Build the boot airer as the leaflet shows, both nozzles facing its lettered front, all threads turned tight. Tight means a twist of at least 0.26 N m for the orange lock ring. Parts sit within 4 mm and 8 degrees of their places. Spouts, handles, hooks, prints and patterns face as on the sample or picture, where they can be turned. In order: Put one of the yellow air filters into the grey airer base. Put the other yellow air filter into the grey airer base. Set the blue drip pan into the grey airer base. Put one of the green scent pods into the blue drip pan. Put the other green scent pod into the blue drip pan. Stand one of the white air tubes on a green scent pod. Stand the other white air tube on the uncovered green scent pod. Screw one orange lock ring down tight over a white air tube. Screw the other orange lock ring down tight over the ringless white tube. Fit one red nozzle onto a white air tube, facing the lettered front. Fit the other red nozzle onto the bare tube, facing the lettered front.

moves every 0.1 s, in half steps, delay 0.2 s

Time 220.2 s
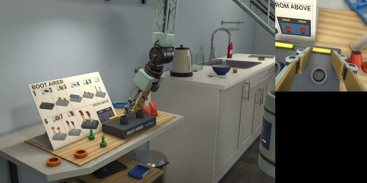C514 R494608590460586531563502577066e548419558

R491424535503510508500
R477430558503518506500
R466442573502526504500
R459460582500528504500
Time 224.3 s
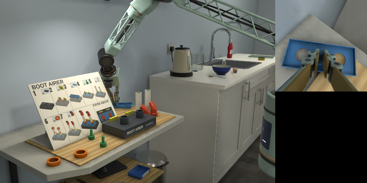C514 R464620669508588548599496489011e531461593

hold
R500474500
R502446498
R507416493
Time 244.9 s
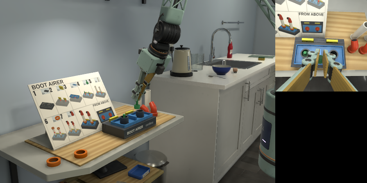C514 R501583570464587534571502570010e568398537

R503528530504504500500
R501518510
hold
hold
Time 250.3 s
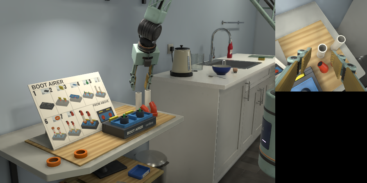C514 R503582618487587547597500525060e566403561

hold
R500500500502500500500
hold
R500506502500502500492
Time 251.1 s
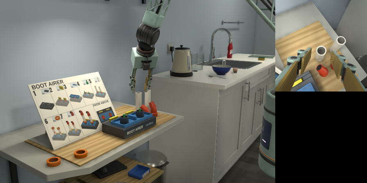C514 R503586621489587548597500523060e562407563

R497554514502500502500
R499552514
R497550514
R497544512
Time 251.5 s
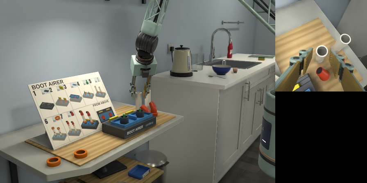C514 R503597623489587549597499523052e555415567

R499532508
R498520504
R498514504
R500508502
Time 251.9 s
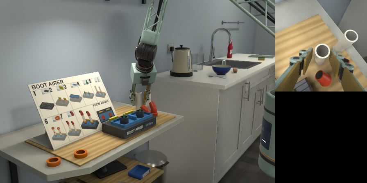C514 R502606626489586549597500523052e549422571

hold
R500500500
hold
R500500500500500500476
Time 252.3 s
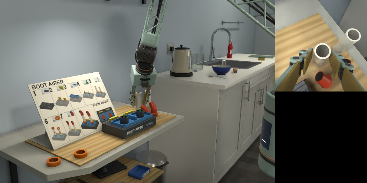C514 R502608627488586549597500523052e548424571

hold
hold
hold
hold
hold
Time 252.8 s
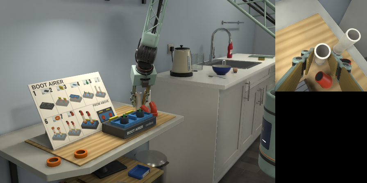C514 R502608627488586549597500523036e548424572

hold
R500500500500500500494
hold
hold
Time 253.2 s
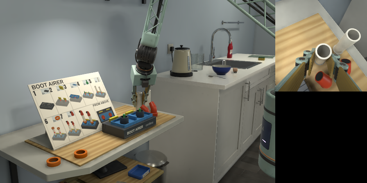C514 R502608627488586549597500523032e548424571

R498478500
R496452498
R491426489500498498500
R482414478500494498500
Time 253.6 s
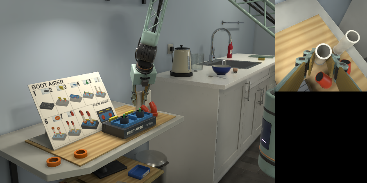C514 R502605627488586550597500523032e549423571

R470412463500488500500
R461418449500480500500
R456432436500476500500
R457440424500476500500
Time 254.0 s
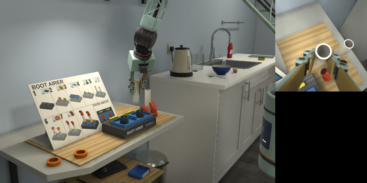C514 R497587620485586548595500530032e559410564

R458450413498474500500
R462462409498474500500
R469474404498474500500
R475482400498474500500
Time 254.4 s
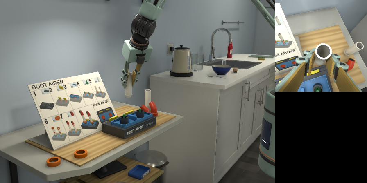C514 R488575603477586545588499548032e566401552

R484492395498474500500
R492506394496474500500
R501520398496474500500
R507534405496476498500
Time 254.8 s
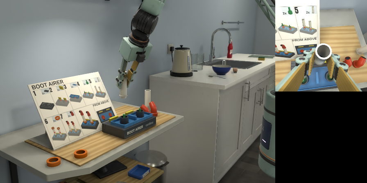C514 R483571581468586540577499563032e569397541

R509548423496480498500
R511556445496486500500
R509552469496492500500
R507540487
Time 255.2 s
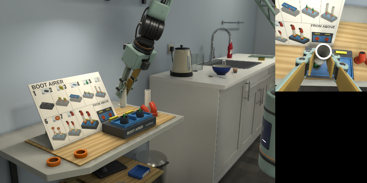C514 R484579562463586535566499575032e566398532

R506522497
R502508500
hold
hold
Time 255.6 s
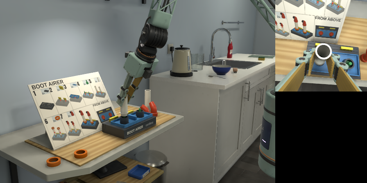C514 R485586559462587532565500576032e561403531

hold
R500500500502500500500
R500502502504500498500
R500506500
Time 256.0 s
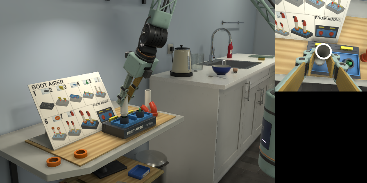C514 R485586559462587532565500576032e561403531

R500510500
R500510500
R500510500
R500512500
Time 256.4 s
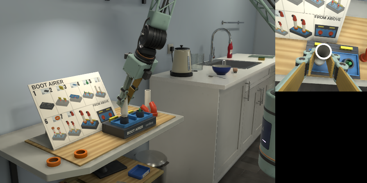C514 R485587559463587534565498576032e559404530

R500500500
hold
hold
hold
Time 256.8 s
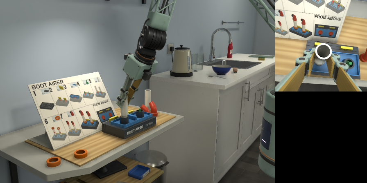C514 R485588559463587534565498576032e559404530

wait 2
R500498498
R500496498500500502500
R500498498
R500504500
